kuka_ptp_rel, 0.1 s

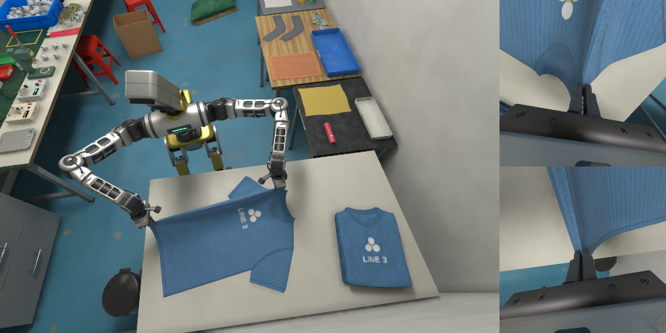R joints 115 49 -119 103 -82 73 -40, 469 -237 898, 12 1 -99, 99 0 12, 4. L joints 113 68 -116 94 -85 79 -65, 468 391 897, 12 0 -99, -99 0 -12, 4. Torso joints 330. Base. Camera 894 181 1981, -47 9 -88, 27 96 -4

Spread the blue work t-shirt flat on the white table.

R: PTP_REL {A1 0.76, A2 -0.60, A3 0.72, A4 -1.20, A5 0.17, A6 0.74, A7 -0.50}
R: GRIP(0.0)
L: PTP_REL {A1 1.21, A2 -0.69, A3 0.08, A4 -0.94, A5 0.33, A6 0.11, A7 -0.41}
L: GRIP(6.3)
